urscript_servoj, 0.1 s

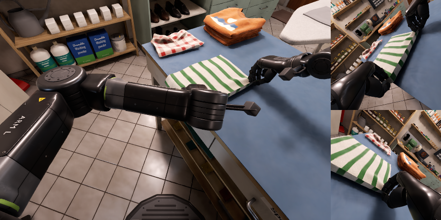R joints 81 71 -78 100 80 -43 6, 552 -339 884, 13 6 -99, 91 40 14, 1, tips 17 41 123, 21 57 125, 4 57 125, -13 53 121, -27 55 109. L joints 84 2 -88 109 35 -103 96, 426 -104 883, 14 -1 -99, -99 6 -14, 0, tips 16 -43 123, 21 -58 126, 4 -56 124, -12 -53 122, -27 -55 109. Torso joints 229. Base. Head 0 49. Camera 120 -3 1306, 58 0 -81, 0 -100 0
servoj([1.4072, 1.2427, -1.3655, 1.7380, 1.3998, -0.7543, 0.1106]) # right
rq_move(253) # right
set_thumb([0.017, 0.041, 0.123]) # right
set_index([0.021, 0.057, 0.125]) # right
set_middle([0.004, 0.057, 0.125]) # right
set_ring([-0.013, 0.053, 0.121]) # right
set_little([-0.027, 0.055, 0.109]) # right
servoj([1.4706, 0.0403, -1.5364, 1.9059, 0.6035, -1.7906, 1.6699]) # left
rq_move(255) # left
set_thumb([0.016, -0.043, 0.123]) # left
set_index([0.021, -0.058, 0.126]) # left
set_middle([0.004, -0.056, 0.124]) # left
set_ring([-0.012, -0.053, 0.122]) # left
set_little([-0.027, -0.055, 0.109]) # left
set_torso([0.229])
set_base([0.000, 0.000, 0.0000])
set_head([-0.0013, 0.8485])

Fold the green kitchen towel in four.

servoj([1.4018, 1.2602, -1.3641, 1.7525, 1.4026, -0.7501, 0.1086]) # right
rq_move(220) # right
set_thumb([0.015, 0.032, 0.125]) # right
set_index([0.021, 0.062, 0.126]) # right
set_middle([0.004, 0.062, 0.126]) # right
set_ring([-0.013, 0.061, 0.121]) # right
set_little([-0.028, 0.063, 0.109]) # right
servoj([1.4686, 0.0363, -1.5355, 1.9222, 0.6046, -1.8077, 1.6793]) # left
rq_move(220) # left
set_thumb([0.015, -0.032, 0.125]) # left
set_index([0.021, -0.062, 0.126]) # left
set_middle([0.004, -0.062, 0.125]) # left
set_ring([-0.012, -0.063, 0.122]) # left
set_little([-0.028, -0.064, 0.109]) # left
set_base([0.000, 0.000, -0.0002])
set_head([-0.0013, 0.8462])
